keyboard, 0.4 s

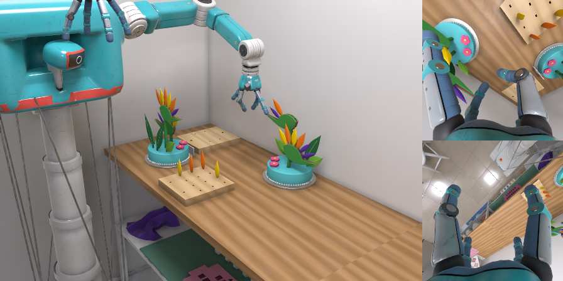R -260 134 1004, 0 100 0, 83 0 56, 126, tips 0 -73 123, 72 0 123, 0 72 123, -72 0 123. L 136 469 1498, -1 100 5, -82 3 -57, 24, tips 0 19 123, 95 0 109, 0 -19 123, -94 0 111. Base. Camera 738, 0 37 93, 100 1 0

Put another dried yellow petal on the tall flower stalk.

L> a52 f56 s39 i8 j6 x1 ring 1 0 1
